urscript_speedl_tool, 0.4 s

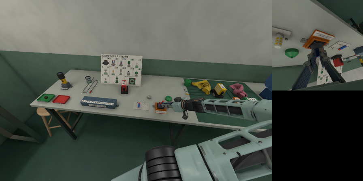R 226 628 540, -43 68 59, -80 1 -60, 13. Base. Camera 691, 0 66 75, 100 0 0

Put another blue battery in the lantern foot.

speedl(in_tool([0.000, 0.000, 0.000, 0.00, 0.00, 0.00]), a=5)
rq_move(204)
set_base([0.000, 0.000, 0.000])
